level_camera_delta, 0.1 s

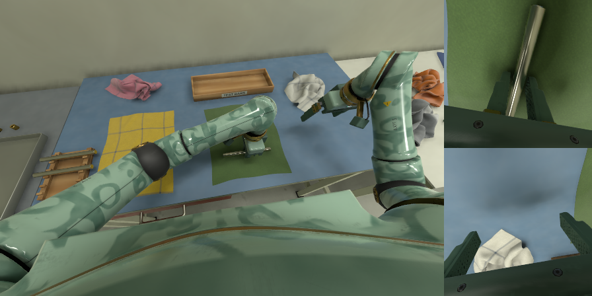R 346 405 348, -4 97 26, -98 1 -17, 110. L 92 490 248, 0 100 0, -16 0 99, 22. Base. Camera 1365, 0 88 47, 100 0 0

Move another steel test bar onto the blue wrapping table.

R500500500 L500500500500500500508 B500500500
